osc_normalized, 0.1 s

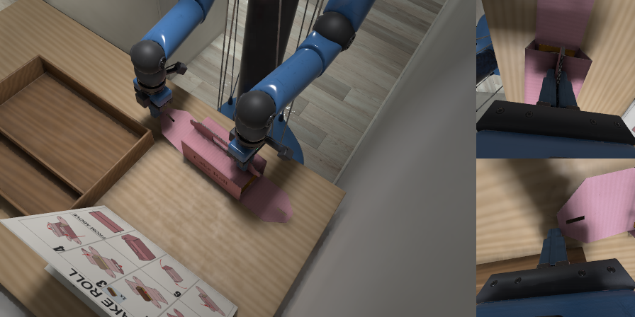R 323 -313 910, -3 -6 -100, 58 81 -6, 0. L 486 -55 964, 0 -1 -100, 81 -59 1, 7. Base. Camera 883 -102 1722, -47 4 -88, -7 99 8

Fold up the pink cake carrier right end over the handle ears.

[0.029, 0.044, 0.087, 0.000, 0.000, 0.000, 0.99, 0.000, 0.000, 0.000, 0.000, 0.000, 0.000, 0.89, 0.000, 0.000, 0.000]
